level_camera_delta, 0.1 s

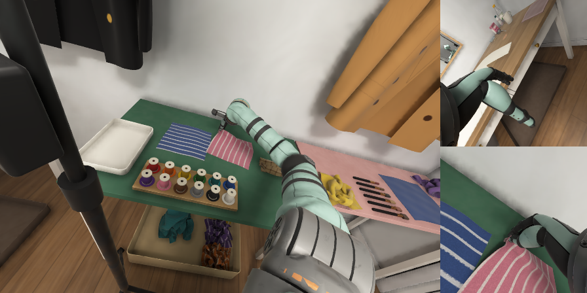R 123 457 669, -17 98 4, 21 0 98, 0, tips 12 48 101, 18 53 104, 3 53 105. L -542 333 32, 0 100 0, 89 0 -45, 81, tips 13 10 103, 18 -89 104, 3 -89 105. Base. Head -55 30. Camera 501, 17 63 76, 97 -26 0

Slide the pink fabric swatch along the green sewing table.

R506486494502510511500t504518489i499486495m501492497 L500500500 B500500500
